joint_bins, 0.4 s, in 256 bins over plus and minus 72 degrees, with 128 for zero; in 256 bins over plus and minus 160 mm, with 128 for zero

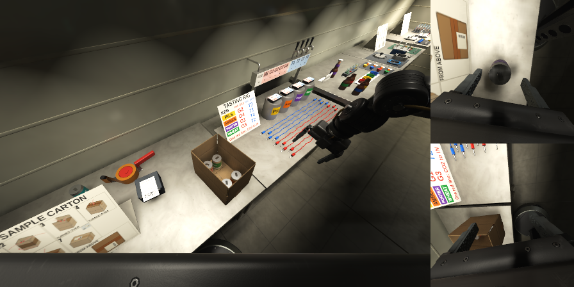R joints 116 61 -120 119 -64 4 14, 474 -369 332, 18 16 -97, -71 -66 -24, 110. L joints 24 96 -125 134 15 -30 12, 47 443 120, 7 -13 -99, -91 -42 0, 85. Torso joints 874. Base. Head 0 50. Camera 126 -1 785, 64 0 -77, 0 -100 0

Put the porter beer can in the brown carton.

128 128 128 128 128 128 128 255 125 112 126 114 135 128 132 167 128 128 128 128 128 128
